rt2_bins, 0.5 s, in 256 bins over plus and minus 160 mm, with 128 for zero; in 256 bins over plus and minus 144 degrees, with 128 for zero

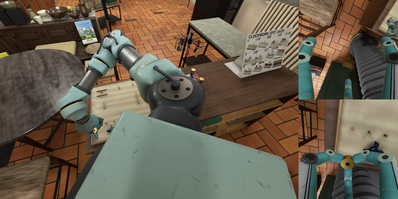R 383 -208 63, 0 0 -100, -96 -29 0, 21, tips 0 -20 132, 16 9 131, -16 8 132. L 488 56 375, 0 0 -100, 0 -100 0, 142, tips 0 82 147, 71 -41 147, -71 -41 147. Base. Head -71 53. Camera 51 -71 654, 19 -57 -80, -95 -33 0

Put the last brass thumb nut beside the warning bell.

0 98 75 156 128 128 137 245 128 130 127 126 127 127 130 127 126 128 128 128 128 128 128 0 128 128 128 128 128 128 128 128 128 128 128 128 128 128
